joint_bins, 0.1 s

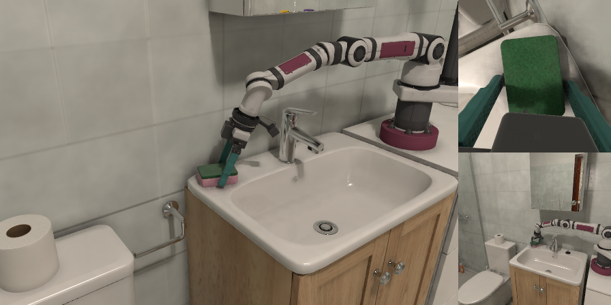R joints 52 81 27 -30 63 14, 362 -543 159, 4 -35 -93, -98 -21 3, 80. Camera 1275 -385 638, -90 -14 -42, -15 99 1

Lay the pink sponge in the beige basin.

128 128 128 128 128 128 255
